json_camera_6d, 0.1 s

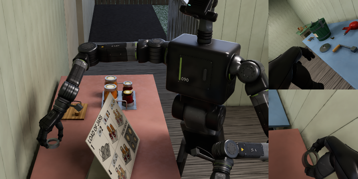R -342 219 1469, -1 90 44, -74 29 -60, 49, tips 15 15 124, 24 79 125, 6 79 125, -10 43 56, -22 42 51. L 252 415 1182, -16 98 14, 25 -10 96, 77, tips 15 -1 124, 24 -93 126, 7 -93 125, -10 -40 66, -21 -39 60. Base. Camera 1026, 1 -90 -44
{"right": {"position": [-0.342, 0.219, 1.469], "rotation": [0.670, 0.335, -0.662, -0.742, 0.292, -0.603], "gripper": 0.049, "thumb": [0.015, 0.015, 0.124], "index": [0.024, 0.079, 0.125], "middle": [0.006, 0.079, 0.125], "ring": [-0.010, 0.043, 0.056], "little": [-0.022, 0.042, 0.051]}, "left": {"position": [0.252, 0.415, 1.182], "rotation": [-0.956, -0.189, 0.226, 0.248, -0.099, 0.964], "gripper": 0.077, "thumb": [0.015, -0.001, 0.124], "index": [0.024, -0.093, 0.126], "middle": [0.007, -0.093, 0.125], "ring": [-0.010, -0.040, 0.066], "little": [-0.021, -0.039, 0.060]}, "base": [0.000, 0.000, 0.000]}

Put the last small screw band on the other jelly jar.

{"right": {"position": [-0.342, 0.218, 1.470], "rotation": [0.670, 0.332, -0.664, -0.742, 0.292, -0.603], "gripper": 0.034, "thumb": [0.018, 0.050, 0.115], "index": [0.022, 0.062, 0.123], "middle": [0.006, 0.061, 0.120], "ring": [-0.011, 0.042, 0.056], "little": [-0.022, 0.042, 0.051]}, "left": {"position": [0.252, 0.414, 1.182], "rotation": [-0.956, -0.187, 0.227, 0.248, -0.098, 0.964], "gripper": 0.077, "thumb": [0.015, 0.000, 0.124], "index": [0.024, -0.092, 0.126], "middle": [0.007, -0.093, 0.125], "ring": [-0.010, -0.040, 0.066], "little": [-0.021, -0.039, 0.060]}, "base": [-0.025, -0.018, -0.028]}
